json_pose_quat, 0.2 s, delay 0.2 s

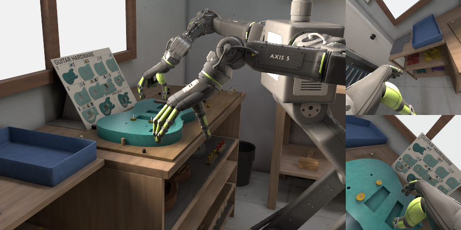R 503 -179 127, 0 0 -100, 97 -24 0, 69, tips 15 4 125, 24 89 126, 6 87 125, -10 40 66, -21 39 60. L 418 420 185, 0 0 -100, -99 -11 0, 96, tips 15 12 123, 21 -106 124, 4 -106 125, -13 -107 122, -28 -104 102. Base. Camera 468 1281 496, -3 -96 -29, -100 3 1
{"right": {"position": [0.503, -0.179, 0.127], "rotation": [0.000, -0.787, -0.617, 0.000], "gripper": 0.069, "thumb": [0.015, 0.004, 0.125], "index": [0.024, 0.089, 0.126], "middle": [0.006, 0.087, 0.125], "ring": [-0.010, 0.040, 0.066], "little": [-0.021, 0.039, 0.060]}, "left": {"position": [0.418, 0.420, 0.185], "rotation": [0.000, 0.746, -0.665, -0.001], "gripper": 0.096, "thumb": [0.015, 0.012, 0.123], "index": [0.021, -0.106, 0.124], "middle": [0.004, -0.106, 0.125], "ring": [-0.013, -0.107, 0.122], "little": [-0.028, -0.104, 0.102]}, "base": [0.000, 0.000, 0.000]}

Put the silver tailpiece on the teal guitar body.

{"right": {"position": [0.498, -0.298, 0.127], "rotation": [0.001, -0.635, -0.772, 0.001], "gripper": 0.039, "thumb": [0.015, 0.019, 0.125], "index": [0.024, 0.070, 0.125], "middle": [0.006, 0.071, 0.125], "ring": [-0.009, 0.040, 0.066], "little": [-0.021, 0.039, 0.059]}, "left": {"rotation": [0.001, 0.747, -0.665, -0.001]}}
